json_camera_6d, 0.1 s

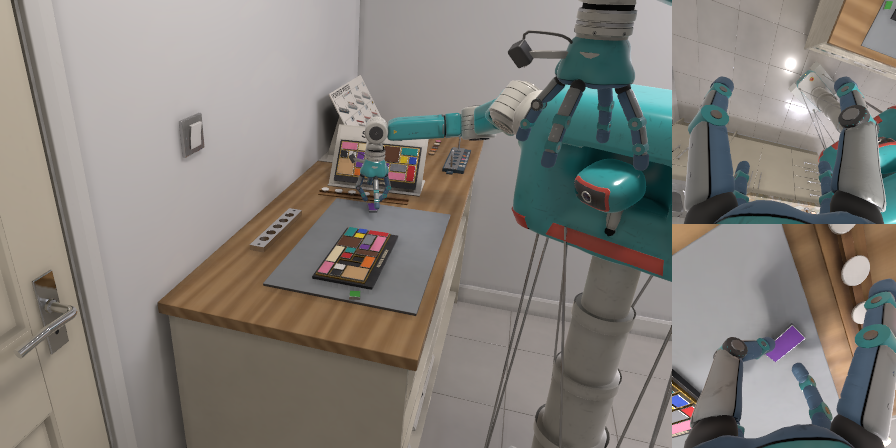R 114 -82 1682, -2 90 43, 100 -1 6, 31, tips 0 -22 123, 96 0 108, 0 22 123, -96 0 109. L 295 -95 662, -2 90 43, -69 -32 65, 126, tips 0 73 123, 73 0 123, 0 -73 123, -73 0 123. Base. Camera 695, 2 -90 -43
{"right": {"position": [0.114, -0.082, 1.682], "rotation": [-0.058, -0.432, 0.900, 0.998, -0.009, 0.060], "gripper": 0.031, "thumb": [0.000, -0.022, 0.123], "index": [0.096, 0.000, 0.108], "middle": [0.000, 0.022, 0.123], "ring": [-0.096, 0.000, 0.109]}, "left": {"position": [0.295, -0.095, 0.662], "rotation": [-0.727, 0.284, -0.625, -0.686, -0.324, 0.652], "gripper": 0.126, "thumb": [0.000, 0.073, 0.123], "index": [0.073, 0.000, 0.123], "middle": [0.000, -0.073, 0.123], "ring": [-0.073, 0.000, 0.123]}, "base": [0.000, 0.000, 0.000]}

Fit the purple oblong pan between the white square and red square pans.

{"right": {"position": [0.115, -0.081, 1.682], "rotation": [-0.064, -0.438, 0.897, 0.998, -0.008, 0.067], "gripper": 0.031, "thumb": [0.000, -0.022, 0.123], "index": [0.096, 0.000, 0.108], "middle": [0.000, 0.022, 0.123], "ring": [-0.096, 0.000, 0.109]}, "left": {"position": [0.295, -0.095, 0.662], "rotation": [-0.728, 0.284, -0.625, -0.686, -0.324, 0.652], "gripper": 0.126, "thumb": [0.000, 0.073, 0.123], "index": [0.073, 0.000, 0.123], "middle": [0.000, -0.073, 0.123], "ring": [-0.073, 0.000, 0.123]}, "base": [0.000, 0.000, 0.000]}
